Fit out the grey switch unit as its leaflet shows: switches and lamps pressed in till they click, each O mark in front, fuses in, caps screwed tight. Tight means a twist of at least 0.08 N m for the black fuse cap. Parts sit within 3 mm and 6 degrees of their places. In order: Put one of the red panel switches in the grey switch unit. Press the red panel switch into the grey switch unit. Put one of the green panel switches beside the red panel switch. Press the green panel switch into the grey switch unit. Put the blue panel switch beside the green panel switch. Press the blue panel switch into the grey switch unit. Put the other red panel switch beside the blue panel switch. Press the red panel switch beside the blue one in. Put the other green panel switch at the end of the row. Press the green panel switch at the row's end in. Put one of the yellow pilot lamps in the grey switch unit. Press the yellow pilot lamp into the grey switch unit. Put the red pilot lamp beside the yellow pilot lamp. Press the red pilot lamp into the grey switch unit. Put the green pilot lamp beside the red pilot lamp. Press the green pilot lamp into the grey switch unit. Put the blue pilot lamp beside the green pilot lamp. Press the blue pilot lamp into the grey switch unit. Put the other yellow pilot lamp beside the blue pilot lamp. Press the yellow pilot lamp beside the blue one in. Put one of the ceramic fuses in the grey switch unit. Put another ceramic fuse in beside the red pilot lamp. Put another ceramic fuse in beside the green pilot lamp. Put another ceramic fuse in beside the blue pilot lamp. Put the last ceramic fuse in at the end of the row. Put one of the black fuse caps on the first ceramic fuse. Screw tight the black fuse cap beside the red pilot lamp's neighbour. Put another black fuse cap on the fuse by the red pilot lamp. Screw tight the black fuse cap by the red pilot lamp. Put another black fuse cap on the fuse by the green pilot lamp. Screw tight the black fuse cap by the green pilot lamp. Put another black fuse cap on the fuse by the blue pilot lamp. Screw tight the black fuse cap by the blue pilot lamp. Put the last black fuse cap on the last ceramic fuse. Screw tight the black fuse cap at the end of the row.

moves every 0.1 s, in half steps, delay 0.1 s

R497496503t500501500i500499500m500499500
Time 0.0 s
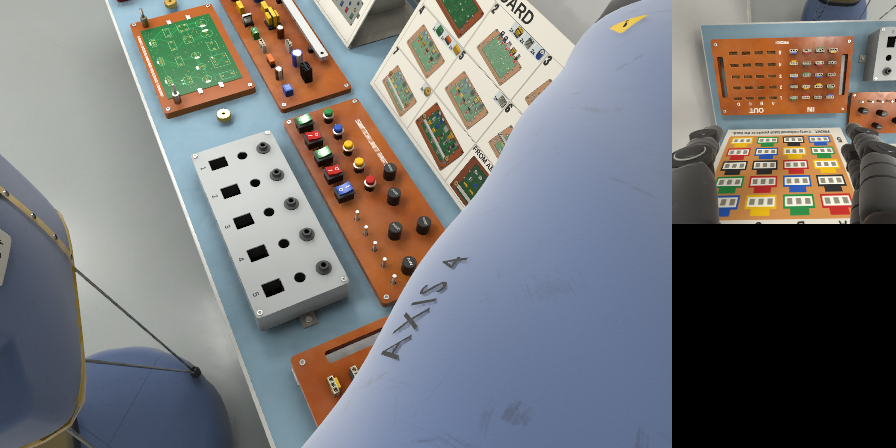C556 R555626295500600499467501594153t500408677i515590678m485590678e482520213

R499496501500514500500t500509500i500491500m500491500
R497498500500534500500t500512500i500488500m500488500
R496498501500556500500t500511499i500489499m500489499
R497496503500570500500t500508499i500490499m500490499
R497496503500580500500t500507500i500489500m500489500
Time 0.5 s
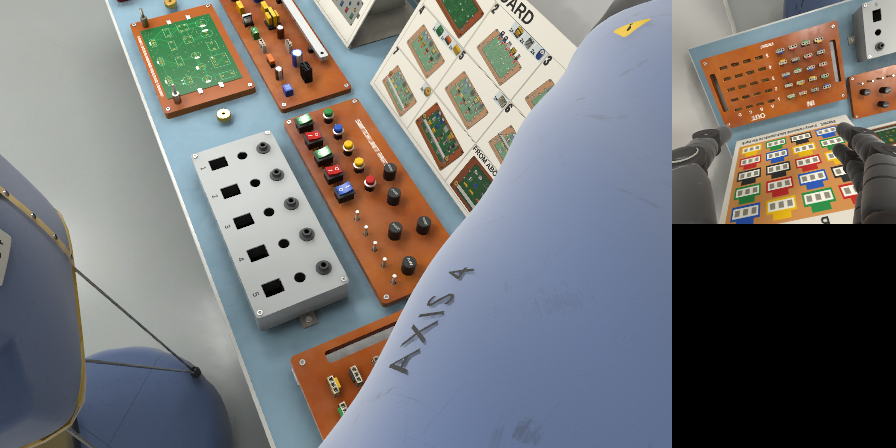C556 R555626295500600500497500600133t500421677i515577678m485577678e483521212

R497498500500588500500t500506500i500488500m500488500e515524487
R496498501500594500500t500506500i500488500m500488500
R497498503500594500500t500507500i500488500m500488500
R497496503500590500500t500508500i500488500m500488500e499498501
R497496503500584500500t500508500i500488500m500488500e494492502
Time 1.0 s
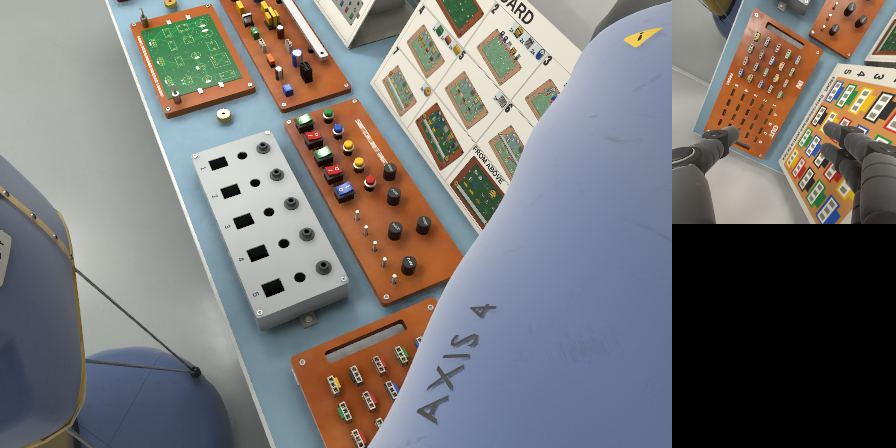C556 R555626295500600500572500570105t500431677i515559678m485559678e486525210

R496496501500574500500t500509500i500488500m500488500
R497498500500562500500t500509500i500488500m500488500
R497498500500540500500t500510500i500488500m500488500
R499498501500518500500t500510500i500488500m500488500
R497496503t500510500i500488500m500488500
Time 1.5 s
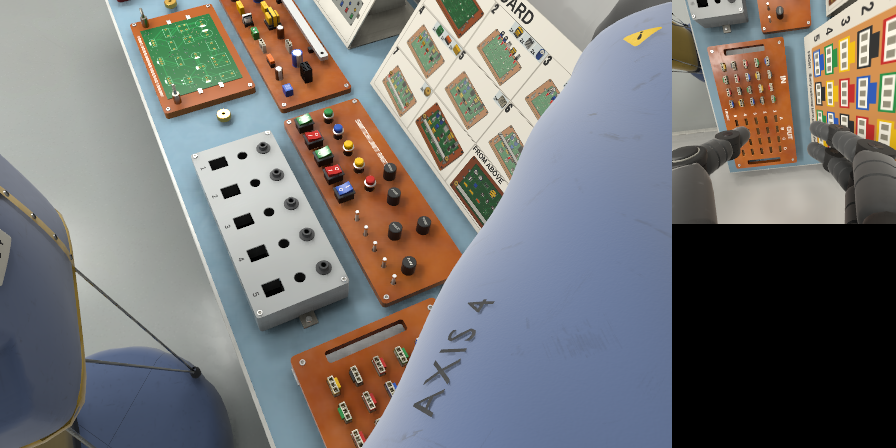C556 R555626295500600500598500522070t500447677i515539678m485539678e485524211

Rt500512500i500489500m500489500
Rt500512500i500495500m500495500
Rt500512500i500496500m500496500
Rt500512500
R494496502t500503499i500496499m500496499
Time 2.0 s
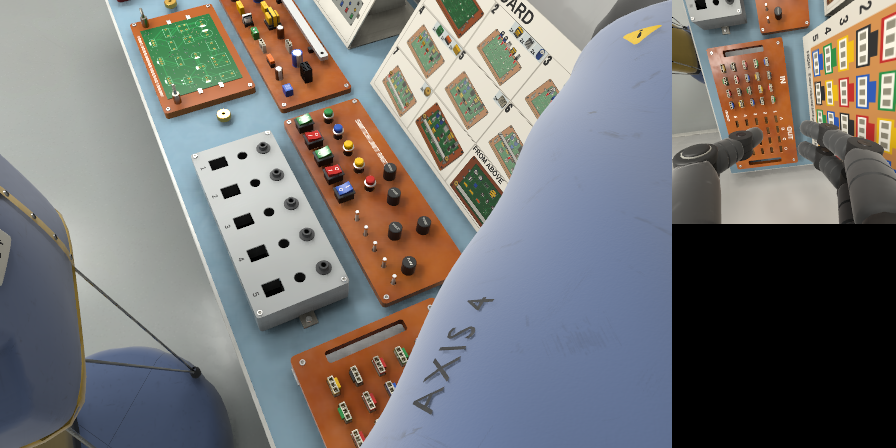C556 R555626295500600500598500522045t500463677i515530678m485530678e485524211

R494494502t500509497i500491498m500491498
Rt500503500i500499500m500499500
Rt500509498i500496499m500496499
Rt500500501i500505501m500505501
Rt500499501
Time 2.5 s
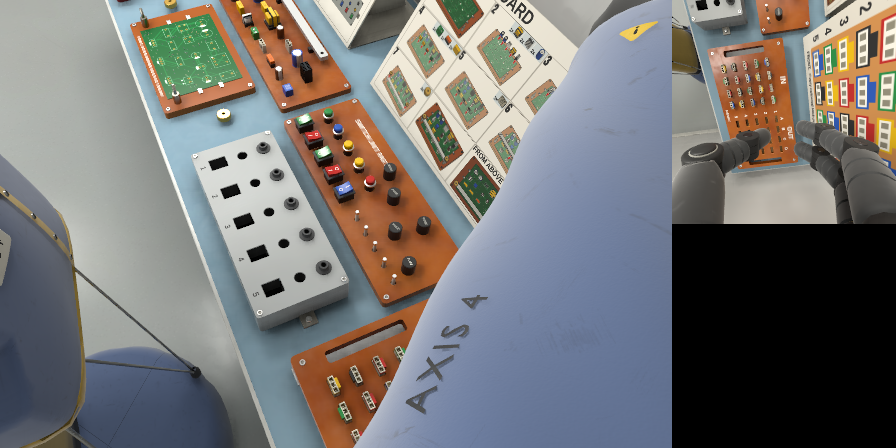C556 R555626295500600500598500522029t500473675i515524677m485524677e485524211

B499505501
B496512503
B493520505
R493494507 B491527507
B489535508
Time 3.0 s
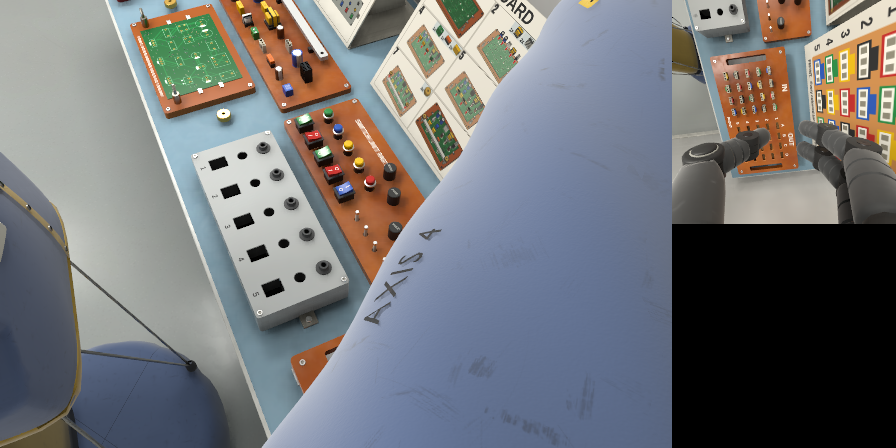C556 R551626302500600500597500523036t500470676i515528678m485528678e483524216

B487542510
B485548511
B482554513
B481559514
B480563515
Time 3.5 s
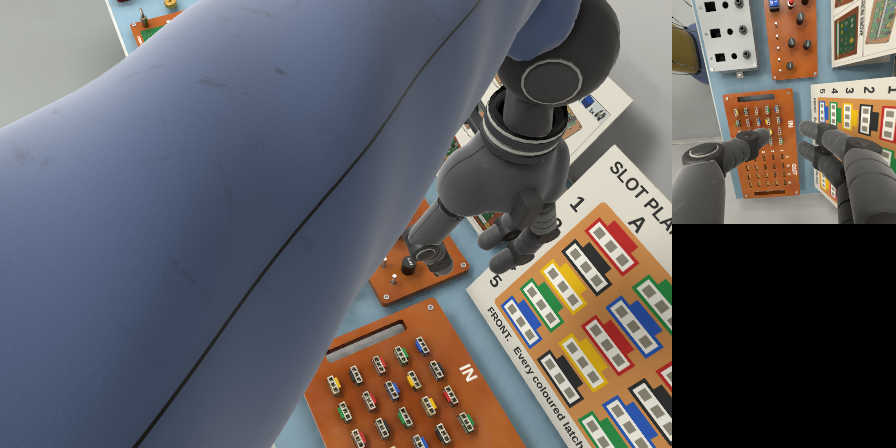C556 R534626334500600500596500527036t500470676i515528678m485528678e469524246

B479565516
B478567517
B477569517
B477569516
B478568516
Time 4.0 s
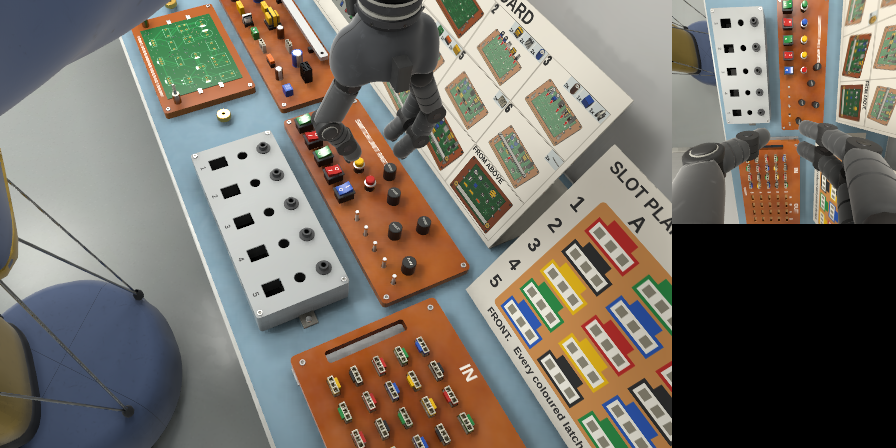C556 R511626374500600500594500533036t500470676i515528678m485528678e451524282

B479566516
B479563515
B481559514
B482555513
B484549512
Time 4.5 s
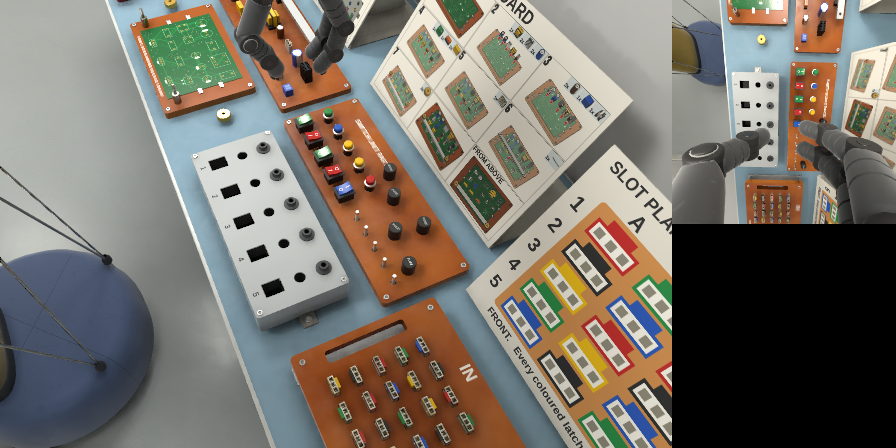C556 R489626406500600500593500538036t500470676i515528678m485528678e436524308

B486543511
B489536509
B491528507
B493521505
B496513503
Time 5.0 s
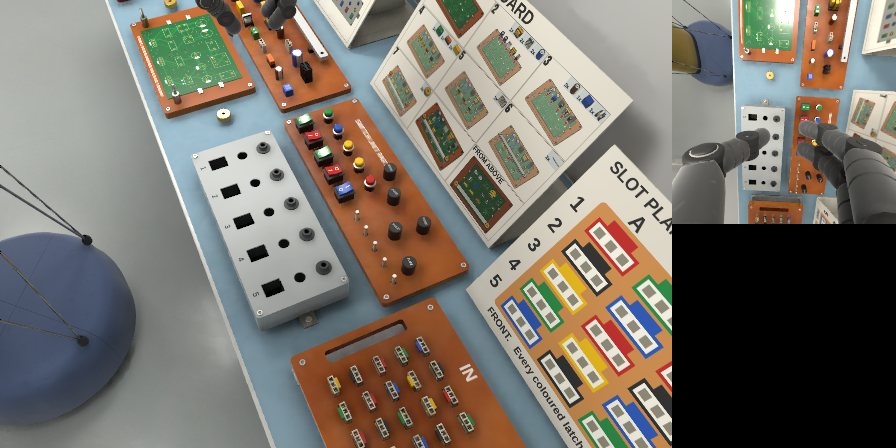C556 R474626426500600500591500541036t500470676i515528678m485528678e423524328

hold
hold
hold
hold
hold
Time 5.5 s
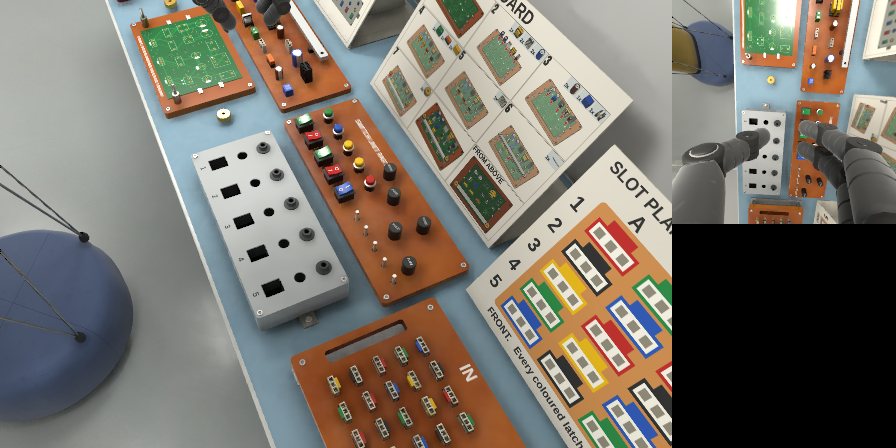C556 R473626428500600500591500541036t500470676i515528678m485528678e421524331

R506496500e500498503
R523498493e495490510
R543498486e493482517
R558502484e503492519
R562528483
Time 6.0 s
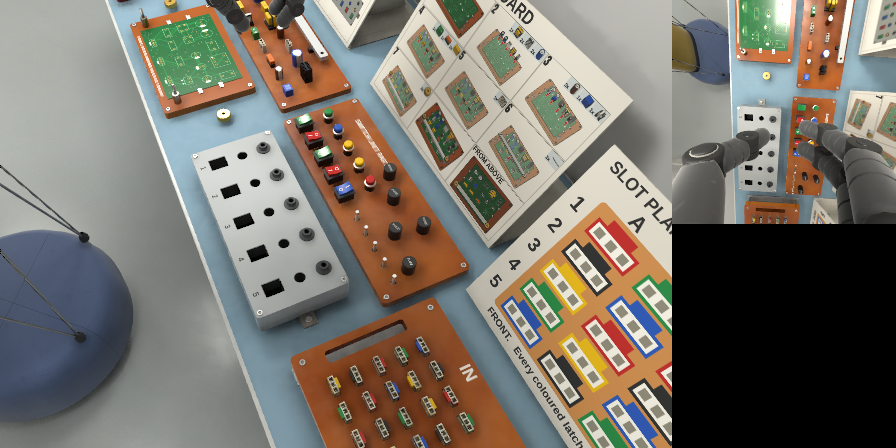C556 R479626426500600500591500541036t500470676i515528678m485528678e420521333

R555560484
R540582488e543548497
R523592493e549562489
R512598495e548564487
R506598498
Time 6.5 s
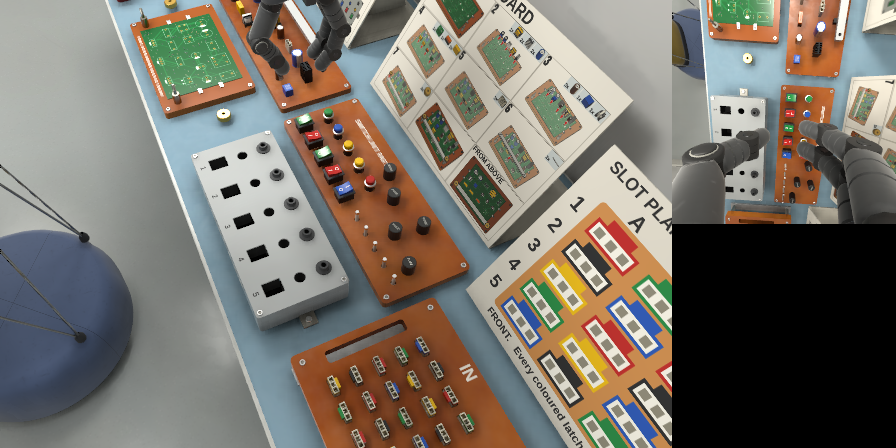C556 R491645423499600500591501541036t500470676i515528678m485528678e428529335

R501596499
R500592500
R500578500
R499558499
R497538500
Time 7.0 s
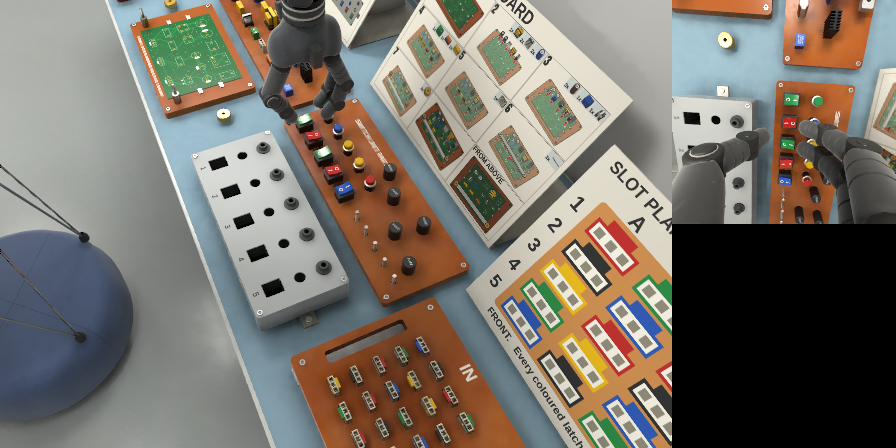C556 R493671423500600499591501541036t500470676i515528678m485528678e438542336

R496524501
R496514501
R497506500
R497502500
R499500501
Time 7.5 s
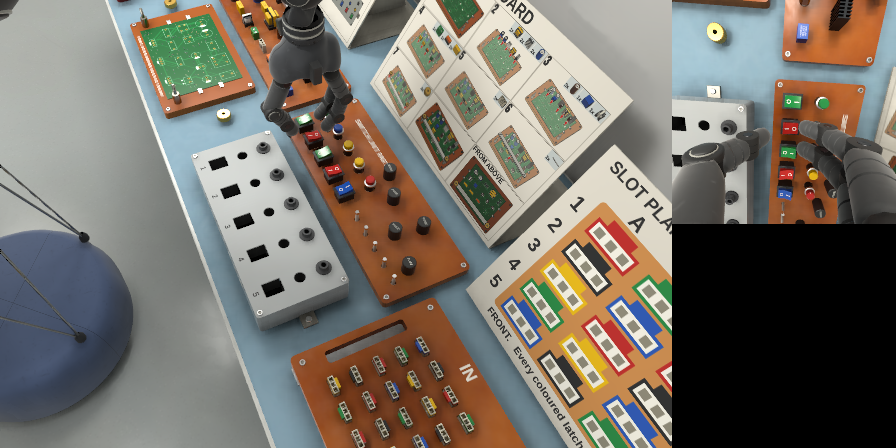C556 R492675422500600500591500541036t500470676i515528678m485528678e439544336

R499500501
hold
hold
hold
R503504503500502500500
R508514506
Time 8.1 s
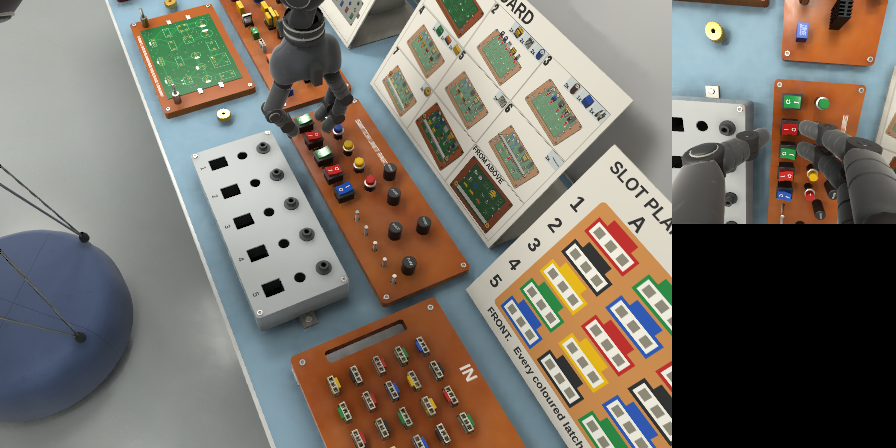C556 R493676423500600500591500541036t500470676i515528678m485528678e440545336

R507524507
R504528504
R501524501
R499520501
R497512500
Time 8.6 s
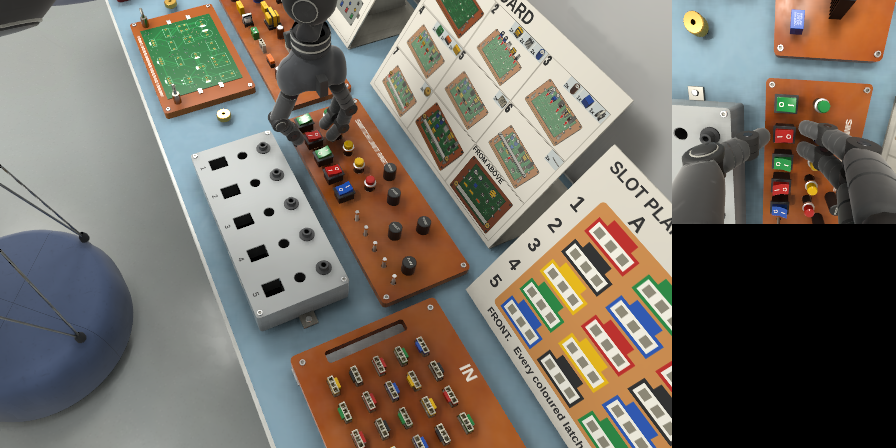C556 R495683424500600500591501540036t500470676i515528678m485528678e442547339

R497506500
hold
hold
Rt500504500i500496500m500496500
Rt500505500
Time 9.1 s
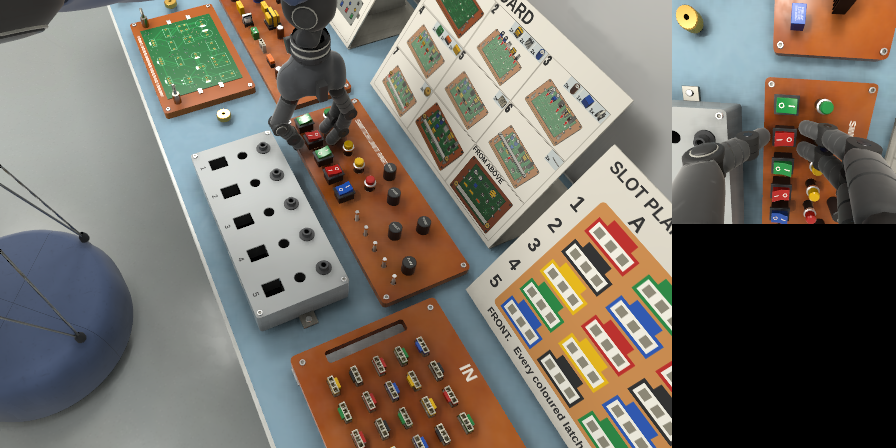C556 R494685424500600500591500540035t500471676i515528678m485528678e443548339

Ri500496500m500496500
Rt500505500i500496500m500496500
Rt500501500i500499500m500500501
Rt500503499i500498499m500498499
Rt500504498
Rt500505498i500496499m500496498
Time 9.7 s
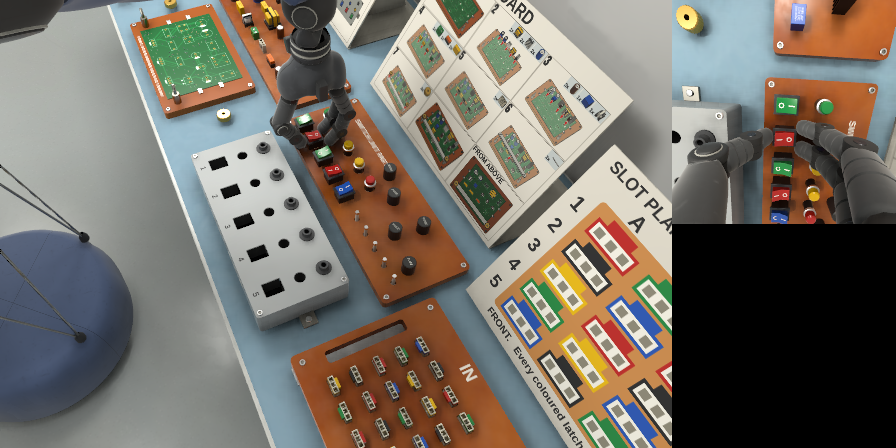C556 R494685424500600500591500540028t500475677i515525678m485525678e443548339

Rm500496499
Rt500504499
hold
R499494501
R497484503
R496470501499498499500
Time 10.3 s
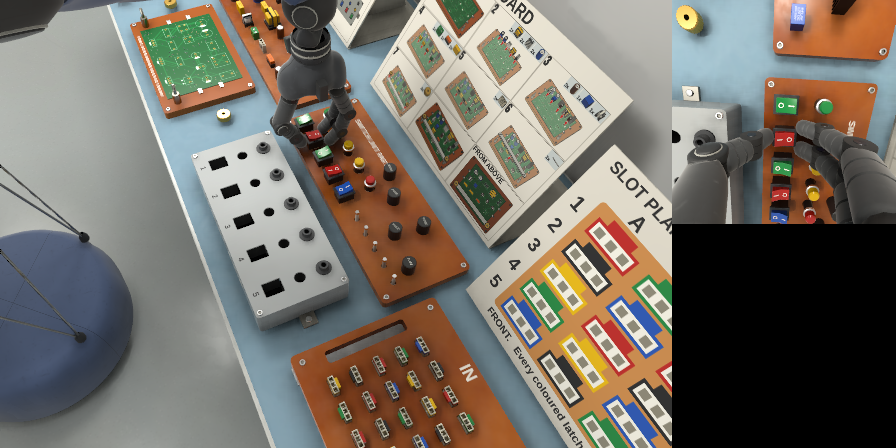C556 R495684424500600500591500540027t500475676i515525678m485525678e443548339

R493450498499486499500
R489436496500470500500
R479440494500444500500e477472486
R471456491500420500500
R465472485500408500500
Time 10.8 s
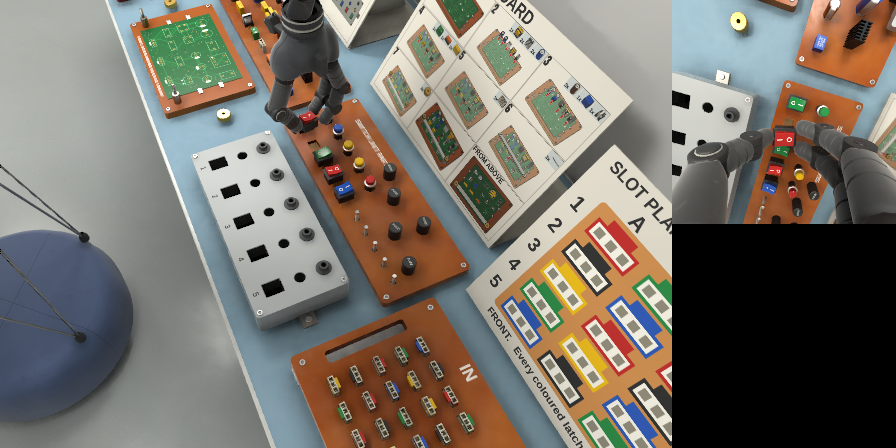C556 R492672423501600500575499566027t500475676i515525678m485525678e438542336

R463478485499406501500
R460486485499408501500
R457490485500408500500
R457494482500408500500
R457496482500406500500
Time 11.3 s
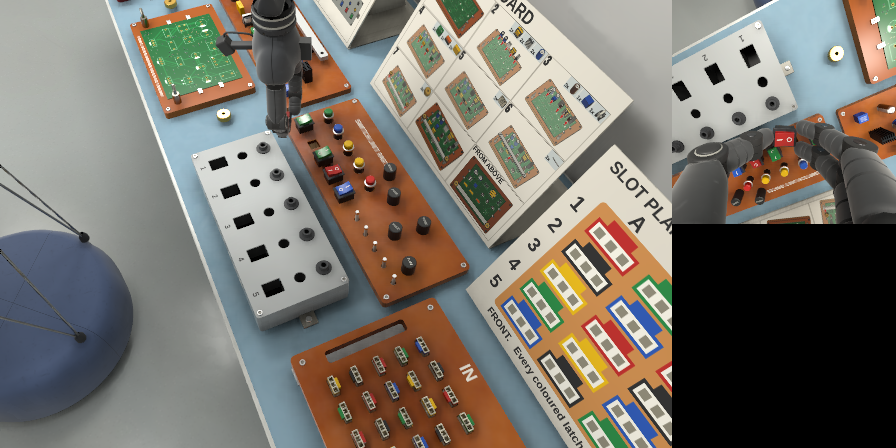C556 R481668418500600500490500599027t500475676i515525678m485525678e429533331

R456498483499406501500e481488485
R457496485500408500500
R459496483500408500500
R457496482499408499500
R457498485499408499500
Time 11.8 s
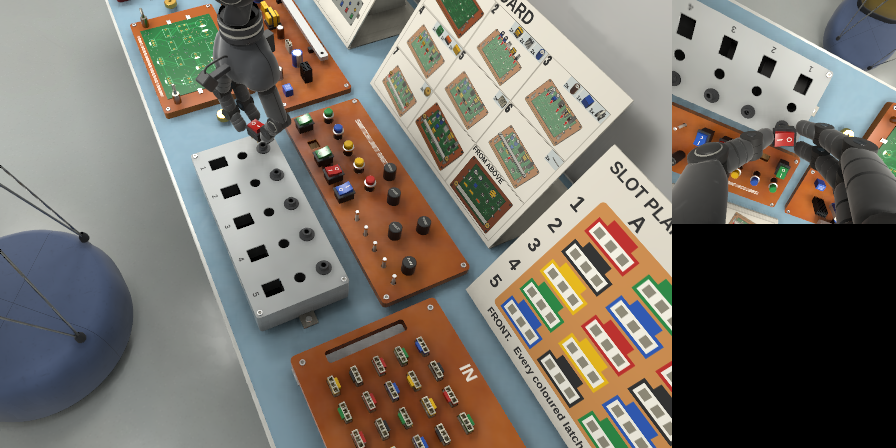C556 R471668413500600500423500563027t500475676i515525678m485525678e424529328

R459498483500406500500
R459498483499406501500
R457500482499410501500
R456504483500420500500
R454508482500434500500
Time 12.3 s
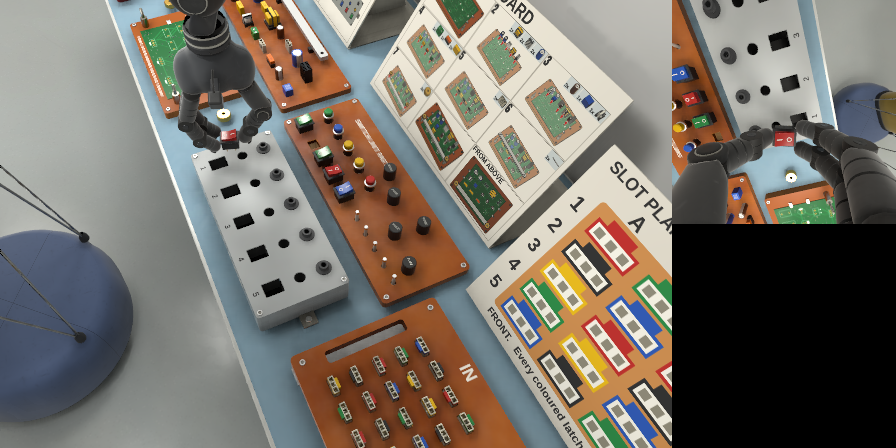C556 R460669408500600500401500484027t500475676i515525678m485525678e417524324

R467514487499460501500
R482516495499484501500
R493514501
R497508500
R497504500500500500500
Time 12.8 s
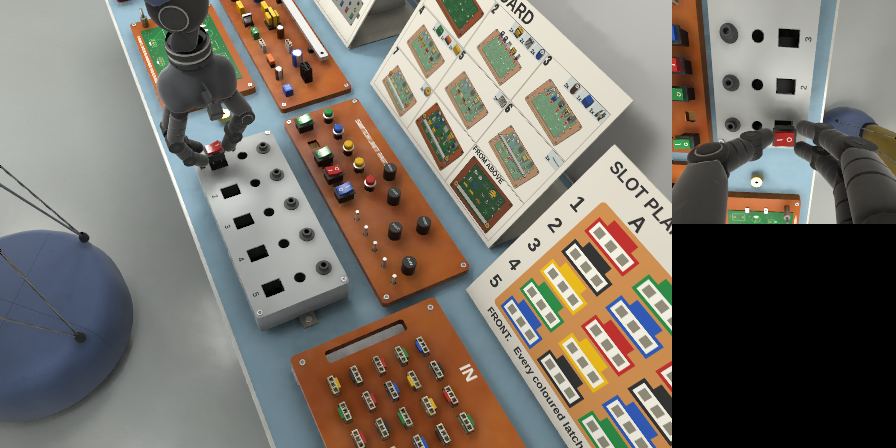C556 R455673406500600499409500460027t500475676i515525678m485525678e416525322

R497502500
hold
hold
R497496503501500499500
hold
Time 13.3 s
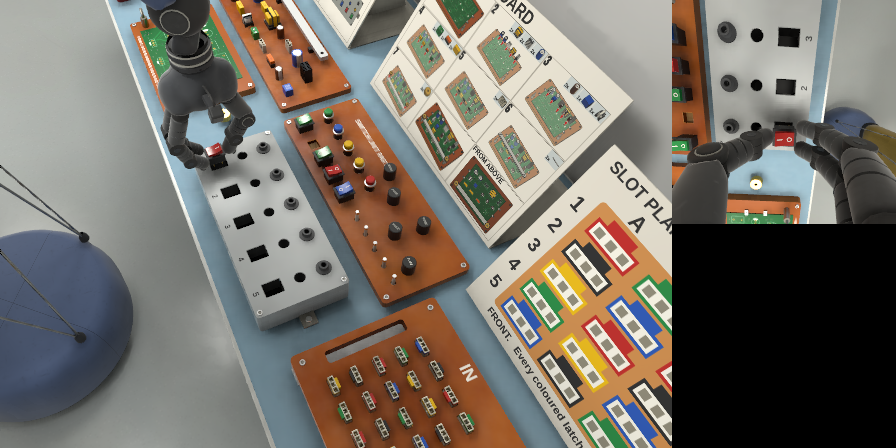C556 R455674406500600500409500459027t500475676i515525678m485525678e417525322

hold
hold
R500502500
R501506501500502500500
R500508500
R499510501
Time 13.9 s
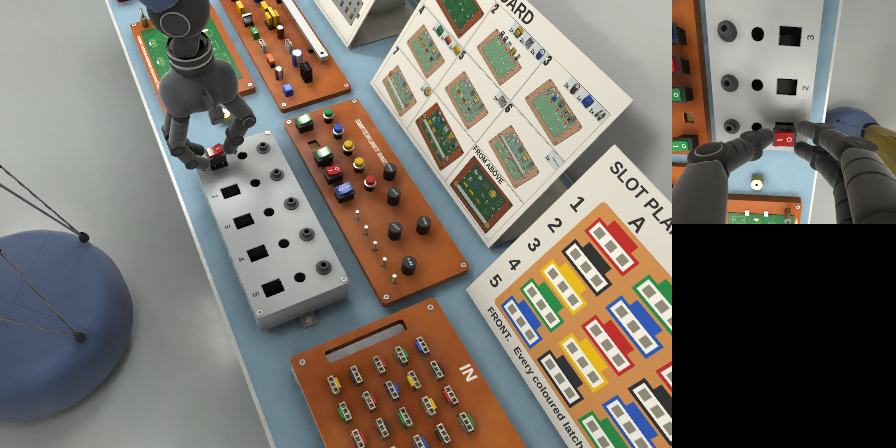C556 R455675406500600500408500460027t500475676i515525678m485525678e417526322

R497510500
R497508500
hold
R499500501
hold
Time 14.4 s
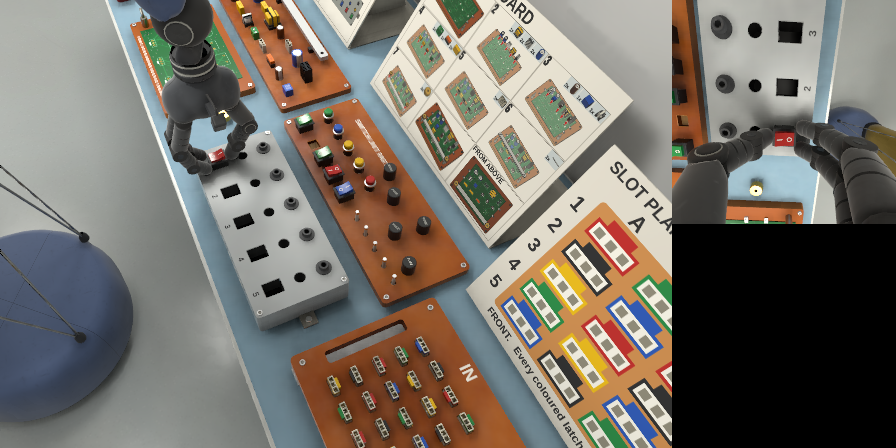C556 R455677406500600500408500460027t500475676i515525678m485525678e419527323

hold
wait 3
Rt500502500i500498500m500498500
Rt500499500i500499500m500499500
Rt500498500i500501500m500501500
Rt500497500i500503500m500503500
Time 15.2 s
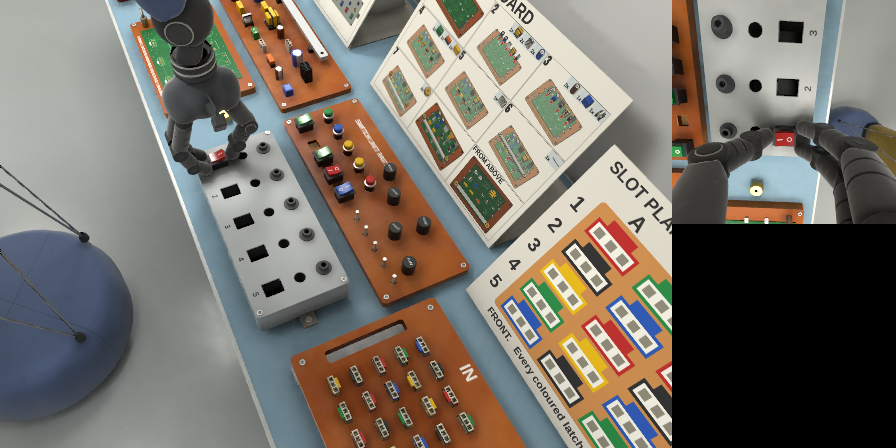C556 R455677406500600500408500460029t500474677i515525678m485525678e419528323

Rt500496500i500504500m500504500
hold
hold
Rt500499500
R496490501t500499500
R494478500
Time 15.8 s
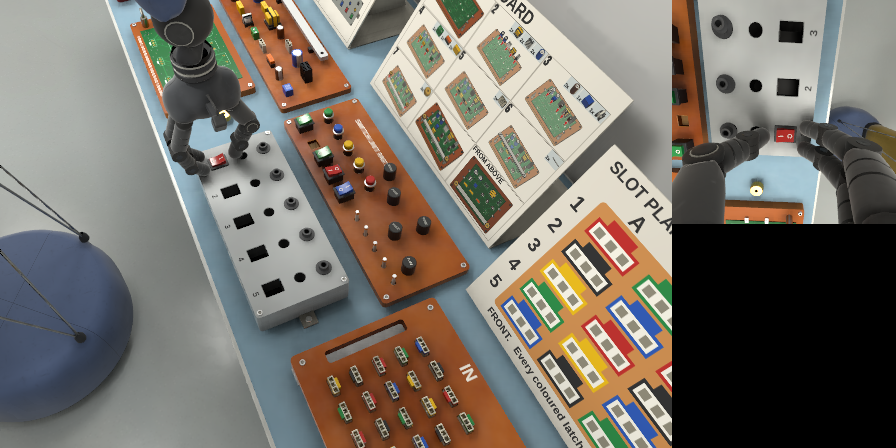C556 R456677406500600500408500460037t500470677i515529678m485529678e419527323

R485474495
R468480488
R459492483
R460504485
R472512490
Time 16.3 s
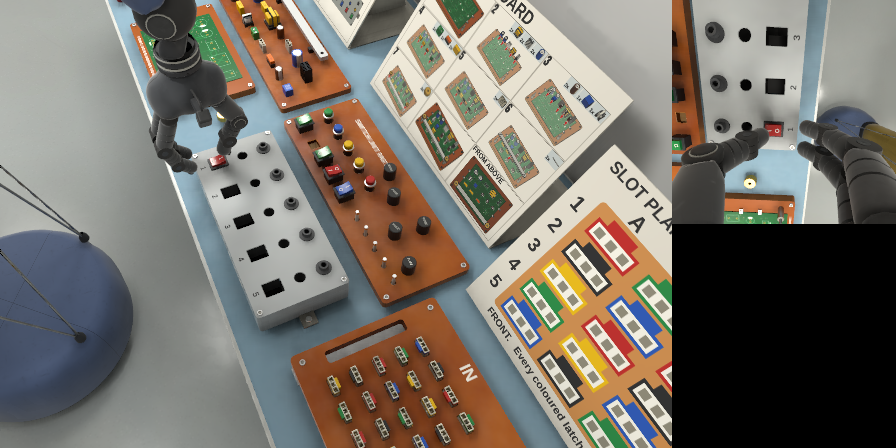C556 R450674404500600500408501460038t500469677i515529678m485529678e414526318

R489514496
R496514501
R496516501
R494518500499500501500
Rt500498501
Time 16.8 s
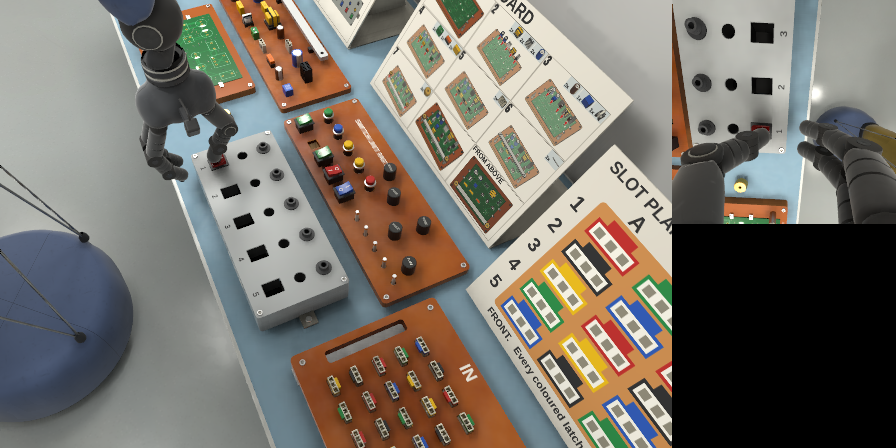C556 R448676402502600501408502460037t500470676i515529678m485529678e415528317

hold
Rt500498502
hold
Rt500497503
hold
Rt500496503
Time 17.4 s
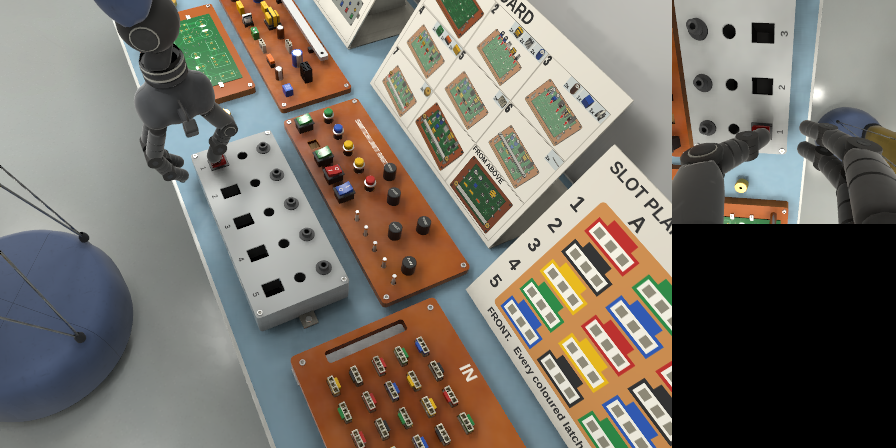C556 R448676402503600501408503460036t500471676i515529678m485529678e415528316

hold
R494508500t500498502i500499500m500499500
R494498500
R502482506498510507500
R520466517498530504500
R531462526499556501500t500500499
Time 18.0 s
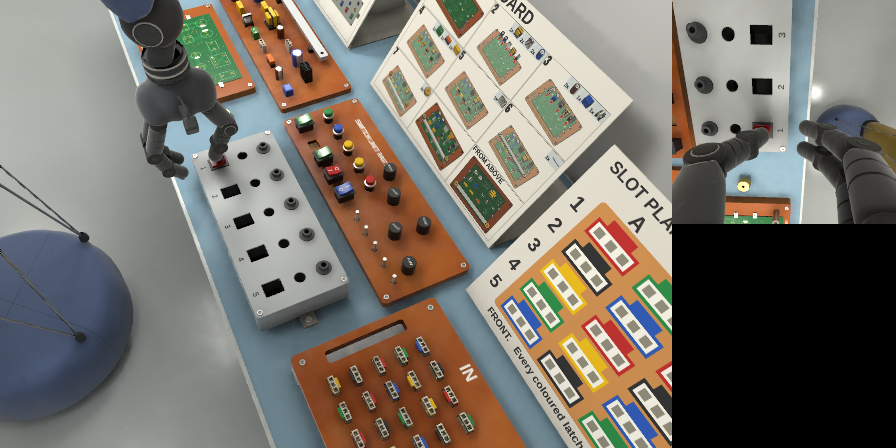C556 R448674403501600500406501466038t500469678i515529678m485528678e414527317

R535474531499576501500t500501499
R536486529500588500500
R538494528500592500500
R539496529500592500500
R539496529500592500500
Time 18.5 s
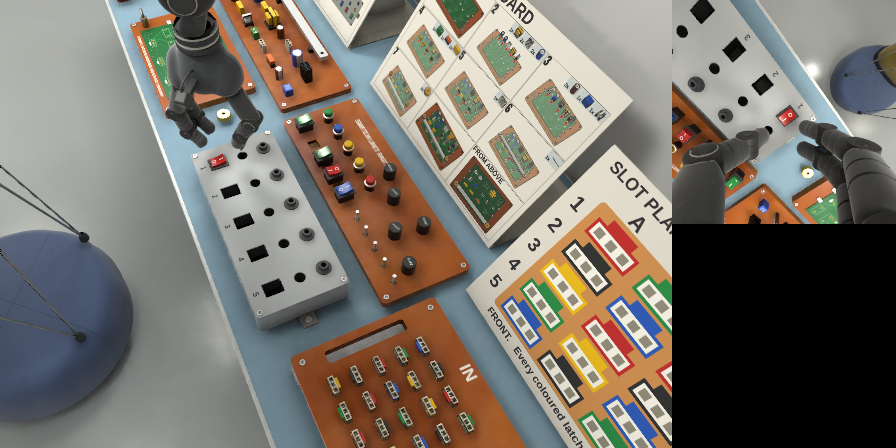C556 R459670411500600499408500539037t500469677i515529678m485528678e418526324

R536496529501592499500
R536496529501592499500
R538498528500592500500
R538498528500592500500
R538496531500592497500
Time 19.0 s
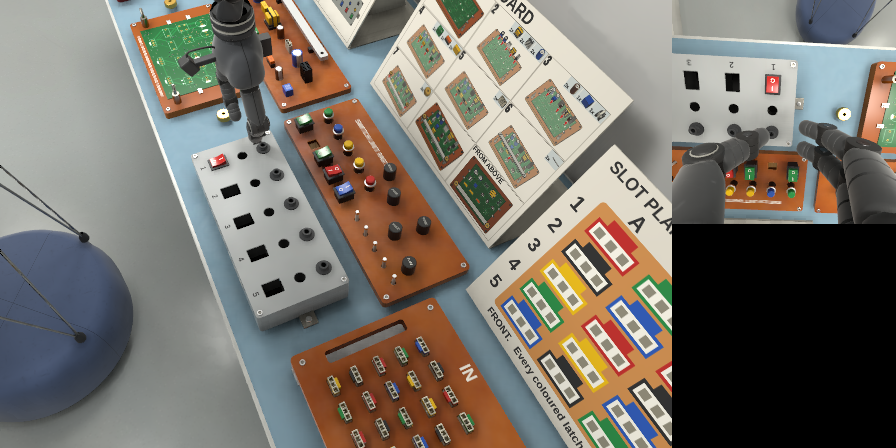C556 R471670419499600500477500597037t500469677i515528678m485528678e427530332

R536496529500592497500
R536496529500592500500
R536498529500592500500
R538500531500590500500
R538500531500590497500
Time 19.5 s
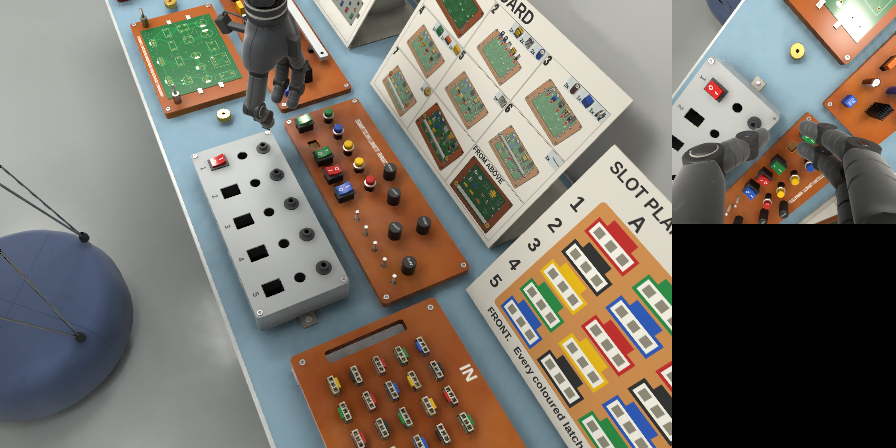C556 R480670426500600499551501586037t500469677i515528678m485528678e433533338

R538506528500584497500
R538514528501570499500e536540519
R528520523501546499500e538550509
R513520512500522500500e530548498
R501516504e519534494
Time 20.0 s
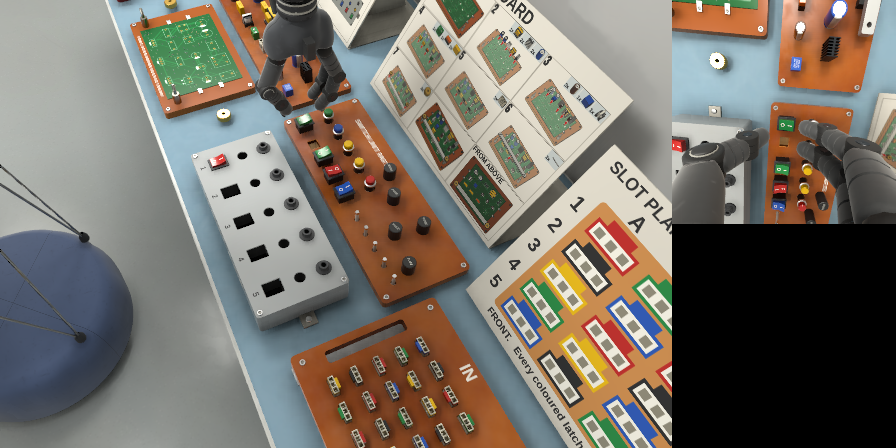C556 R490674433500600500591500541037t500469677i515528678m485528678e441541344

R497510500
R497506503500500497500
R497502503
R497500500
hold
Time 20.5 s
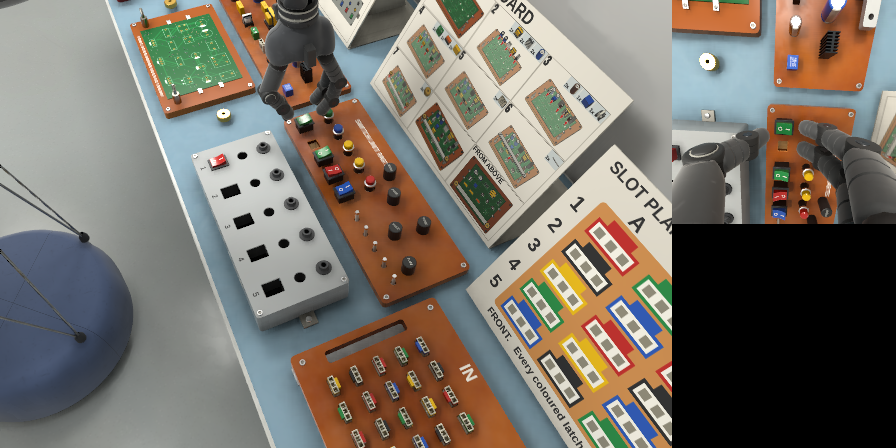C556 R490676433500600500592500540037t500469677i515528678m485528678e443545344

R497498500
hold
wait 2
R496504504
R494512505
R496520504
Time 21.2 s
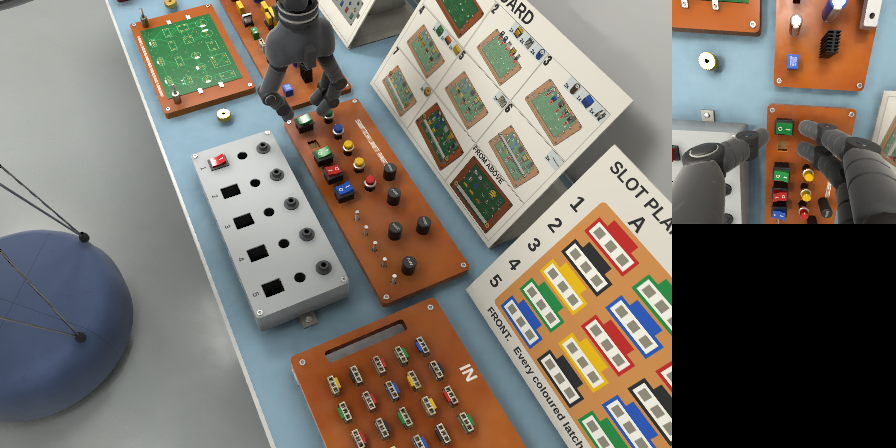C556 R490677433500600500592500540037t500469677i515528678m485528678e443545344

R497522503
R496522501
R497516500
R497510500
R499504501
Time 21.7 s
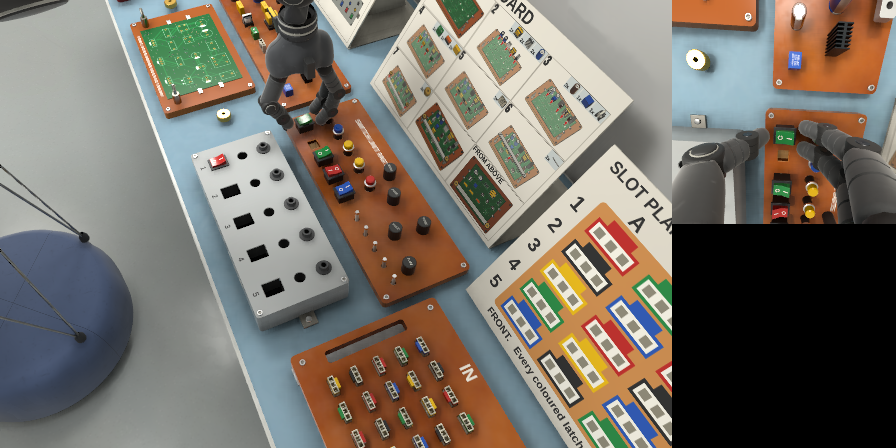C556 R490683434500600500592500540037t500469677i515528678m485528678e445548345

hold
hold
R497498500t500505500i500495500m500496500
Rt500506500i500494500m500495500
Rt500506500i500494500m500495500
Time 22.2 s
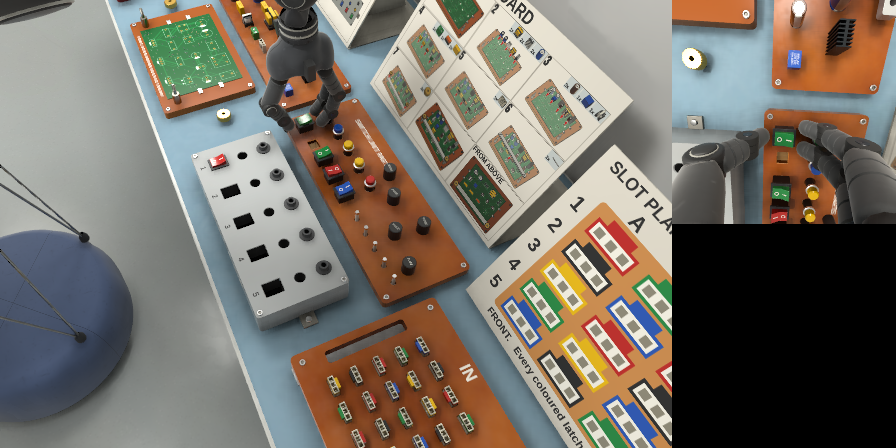C556 R490684434500600500592500540035t500470677i515528678m485528678e446549345

Rt500506500i500494500m500495500
Rt500503499i500498499m500498499
Rt500505498i500497499m500497499
Ri500497498
hold
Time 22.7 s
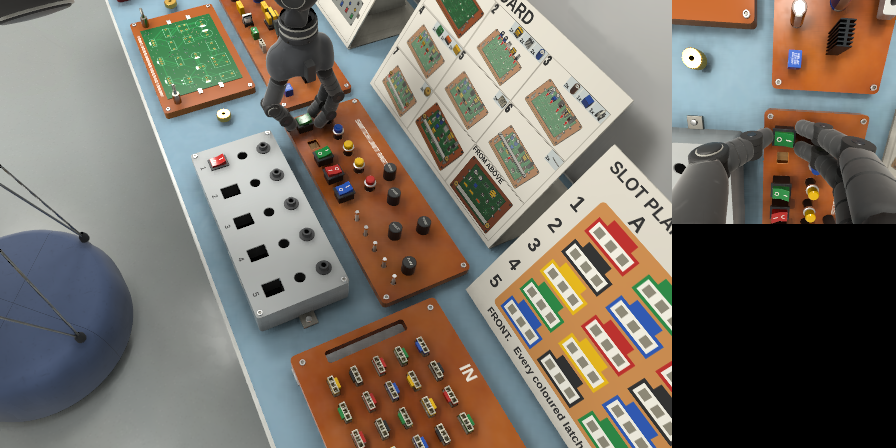C556 R490684434500600500592500540027t500475677i515524679m485524678e446549345

hold
R496484501
R496468501
R495446497
R489430491
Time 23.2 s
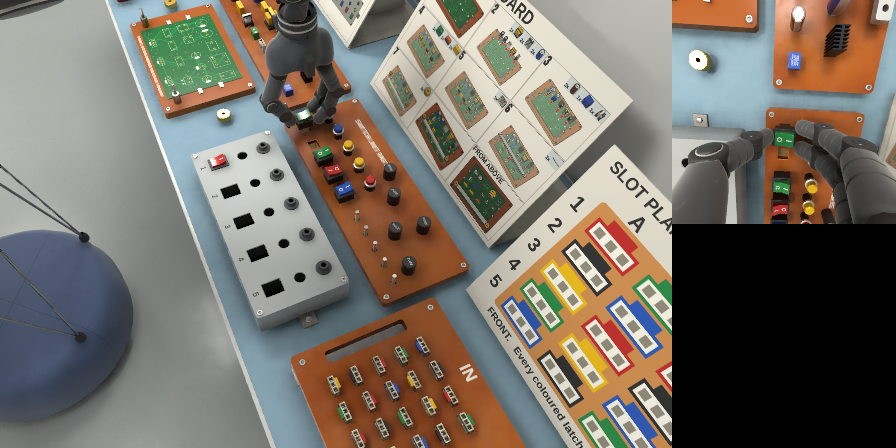C556 R490680434500600500592500540027t500475677i515524678m485525678e445547344

R472432466
R457446439
R447468422e463510410
R441486416e463524404
R439498413e463530404
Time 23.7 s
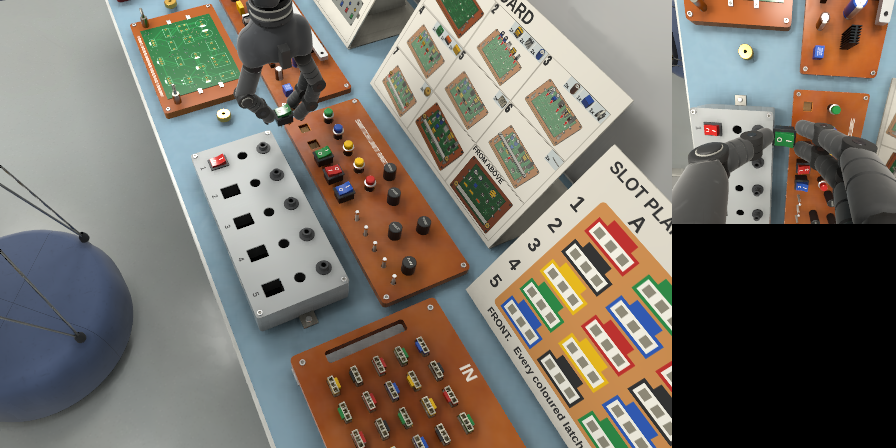C556 R481667420501600500592499540027t500475677i515524678m485525678e435543329

R437500414e461534404
R439500415e458542404
R441502418e456544411
R451506429e456520435
R461510447497500503500e460490463
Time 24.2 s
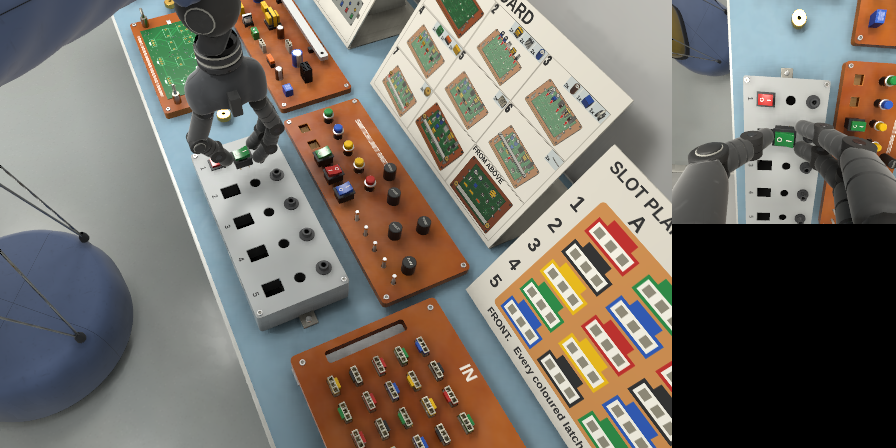C556 R466668397501600501592498540027t500475677i515524678m485524678e423553302

R476514470e475480487
R488516487e490486498
R495514494499500501500e499496501
R497508500
R497504500
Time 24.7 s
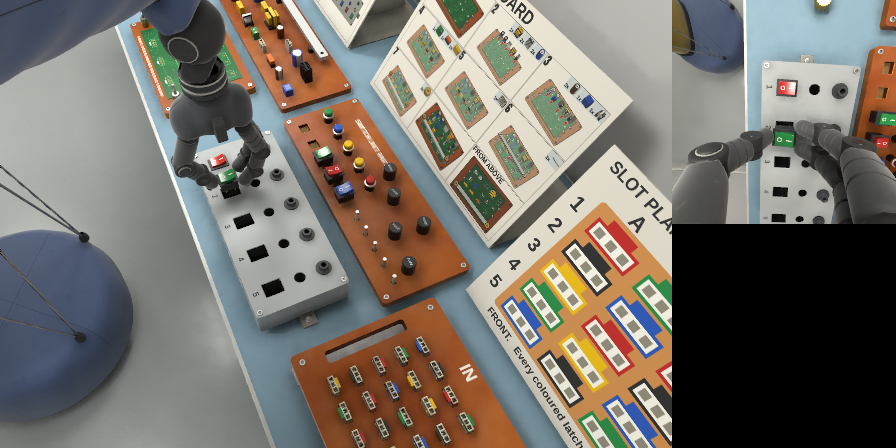C556 R462672391500600500591500540027t500475677i515524678m485525678e417550298

R497500500
hold
hold
R499498501
hold
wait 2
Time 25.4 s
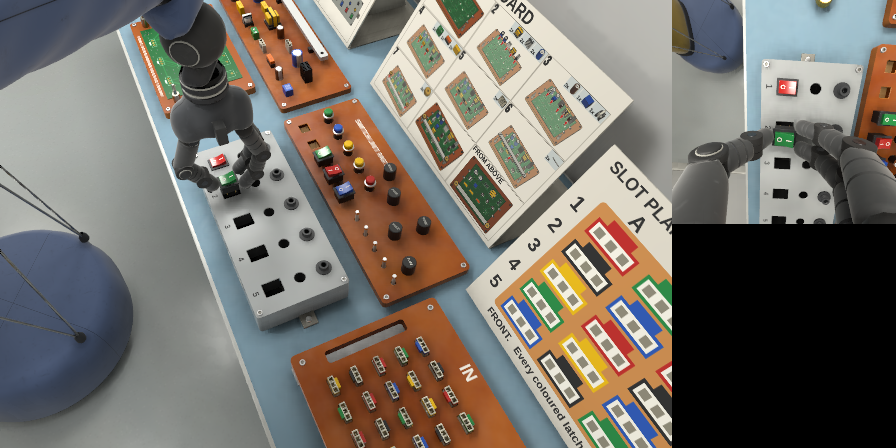C556 R462673391500600500592500540027t500475677i515524678m485525678e417550298

R496500504497498500500
R497506505494496500500
R498512507
R498512504
R497512500
